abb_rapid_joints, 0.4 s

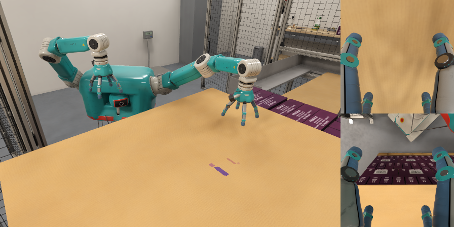R joints 139 26 -82 71 135 -98 -12, 351 52 1156, 0 0 -100, 0 100 0, 126, tips 0 -73 123, 72 0 123, 0 72 123, -72 0 123. L joints -40 133 28 43 -49 100 -118, 383 668 1083, -1 -1 -100, 0 -100 1, 126, tips 0 73 123, 73 0 123, 0 -73 123, -73 0 123. Torso joints 341. Camera 1253 445 1555, -87 -9 -49, -10 99 1
T_ROB_R: MoveAbsJ [138.7,26.0,-81.7,71.2,134.8,-98.2,-12.3], vmax, fine, tool0;
T_ROB_R: g_MoveTo 126.1;
T_ROB_R: Set_thumb [0.0,-72.5,123.2];
T_ROB_R: Set_index [72.4,0.0,123.3];
T_ROB_R: Set_middle [0.0,72.4,123.3];
T_ROB_R: Set_ring [-72.4,0.0,123.3];
T_ROB_L: MoveAbsJ [-39.5,132.9,27.9,43.1,-49.0,100.3,-118.5], vmax, fine, tool0;
T_ROB_L: g_MoveTo 126.1;
T_ROB_L: Set_thumb [0.0,73.1,123.3];
T_ROB_L: Set_index [73.0,0.0,123.1];
T_ROB_L: Set_middle [0.0,-73.1,123.1];
T_ROB_L: Set_ring [-73.0,0.0,123.1];
Set_torso [340.9];

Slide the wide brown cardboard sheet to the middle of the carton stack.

T_ROB_L: MoveAbsJ [-45.8,137.5,34.0,49.3,-46.4,94.2,-108.9], vmax, fine, tool0;
T_ROB_L: Set_thumb [0.0,73.0,123.4];
T_ROB_L: Set_index [72.3,0.0,122.9];
T_ROB_L: Set_middle [0.0,-73.0,123.2];
T_ROB_L: Set_ring [-73.1,0.0,123.1];
